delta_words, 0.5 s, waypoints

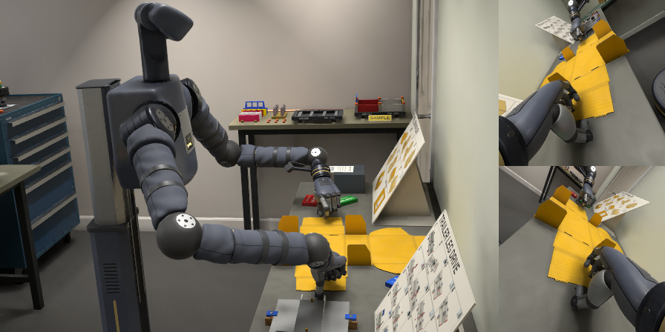R 146 734 1416, 6 97 22, 36 -22 91, 26, tips 17 19 106, 16 76 108, 6 43 74, -10 40 66, -21 39 60. L 197 734 1875, 0 97 -22, -15 22 96, 27, tips 16 -19 106, 16 -77 108, 6 -43 74, -9 -40 66, -21 -39 60. Base. Camera 736, -2 28 96, 100 6 0

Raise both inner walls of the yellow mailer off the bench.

R right 5 up 13 away 29 tipaway 0 close 4t499498501i500500500m500500500r500500500l500500499 L left 2 up 13 near 29 tipaway 0 close 5t499501501i500500500m500500500r500500500l500500500 B500500500
